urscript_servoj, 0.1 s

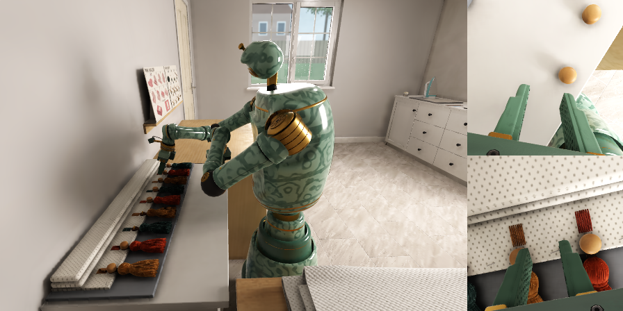R joints 61 28 -52 93 78 -112 -97, 593 -176 848, 34 0 -94, -1 -100 0, 31. L joints 58 -9 -79 103 80 -116 -115, 314 -173 846, 10 -32 -94, -94 -33 1, 34. Torso joints 272. Base. Camera 272 896 1350, -4 -93 -37, -100 4 -1
servoj([1.0703, 0.4941, -0.9149, 1.6195, 1.3588, -1.9620, -1.6897]) # right
rq_move(184) # right
servoj([1.0208, -0.1501, -1.3838, 1.7943, 1.4012, -2.0285, -2.0043]) # left
rq_move(175) # left
set_torso([0.272])
set_base([0.000, 0.000, 0.0000])

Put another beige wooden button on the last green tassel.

servoj([1.0324, 0.6178, -0.8629, 1.6683, 1.3905, -1.9184, -1.7783]) # right
rq_move(156) # right
servoj([0.9945, -0.2305, -1.4082, 1.6972, 1.3441, -1.9674, -2.0977]) # left
set_base([0.000, 0.000, -0.0001])
